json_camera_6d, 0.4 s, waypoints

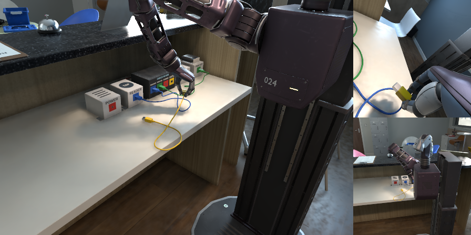R 31 -99 1001, -5 84 54, 100 -1 10, 8, tips 13 26 105, 17 50 105, 4 44 106, -11 41 103, -24 42 92. Base. Camera 1257, 4 -86 -51
{"arm": {"position": [0.031, -0.099, 1.001], "rotation": [-0.084, -0.543, 0.836, 0.995, -0.006, 0.096], "gripper": 0.008, "thumb": [0.013, 0.026, 0.105], "index": [0.017, 0.050, 0.105], "middle": [0.004, 0.044, 0.106], "ring": [-0.011, 0.041, 0.103], "little": [-0.024, 0.042, 0.092]}, "base": [0.000, 0.000, 0.000]}

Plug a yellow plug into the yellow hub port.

{"arm": {"position": [0.060, -0.133, 1.071], "rotation": [-0.526, -0.483, 0.700, 0.850, -0.266, 0.455], "gripper": 0.000, "thumb": [0.015, 0.049, 0.096], "index": [0.017, 0.037, 0.101], "middle": [0.004, 0.037, 0.102], "ring": [-0.010, 0.040, 0.102], "little": [-0.023, 0.042, 0.092]}, "base": [0.000, 0.000, 0.000]}
